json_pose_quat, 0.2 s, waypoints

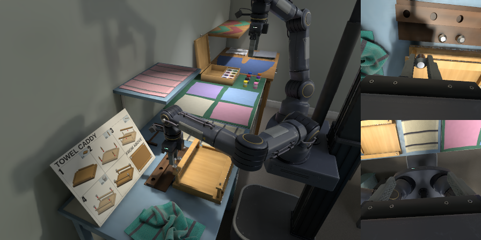R 309 -5 517, 0 0 -100, 0 -100 0, 110. L 512 410 132, 0 0 -100, 0 -100 0, 24. Base. Camera 188 1044 794, 35 -76 -54, -91 -42 0
{"right": {"position": [0.309, -0.005, 0.517], "rotation": [0.001, 1.000, 0.000, -0.001], "gripper": 0.110}, "left": {"position": [0.512, 0.410, 0.132], "rotation": [0.001, 1.000, 0.001, 0.000], "gripper": 0.024}, "base": [0.000, 0.000, 0.000]}

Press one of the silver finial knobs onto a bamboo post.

{"right": {"rotation": [0.000, 1.000, 0.000, -0.001]}, "left": {"position": [0.479, 0.412, 0.138], "rotation": [0.002, 1.000, 0.002, -0.002], "gripper": 0.000}}
